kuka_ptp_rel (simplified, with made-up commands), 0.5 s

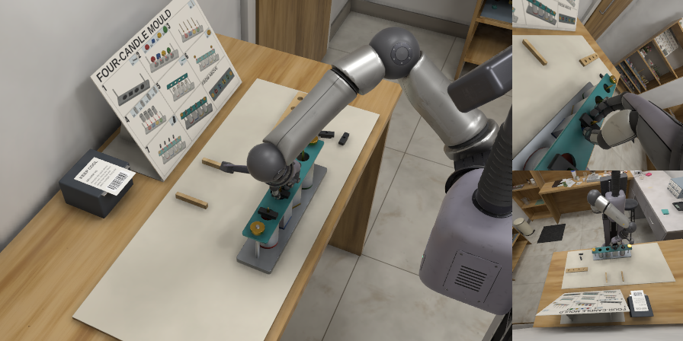R joints 134 5 46 98 -58 -90 157, 439 -48 119, 0 0 -100, -3 -100 0, 20, tips 13 25 103, 20 59 105, 5 57 104, -8 34 54. Torso joints 683. Base. Camera 123 739 1063, 30 -63 -72, -90 -43 0

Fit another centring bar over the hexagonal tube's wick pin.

PTP_REL {A1 2.27, A2 1.37, A3 1.92, A4 -1.03, A5 0.94, A6 -3.63, A7 -1.93}
GRIP(25.9)
SET_thumb({thumb_x -0.8, thumb_y -12.4, thumb_z 3.0})
SET_index({index_x 0.1, index_y 3.5, index_z 1.8})
SET_middle({middle_x 0.3, middle_y 4.5, middle_z 1.8})
SET_ring({ring_x 0.0, ring_y -0.1, ring_z 2.8})
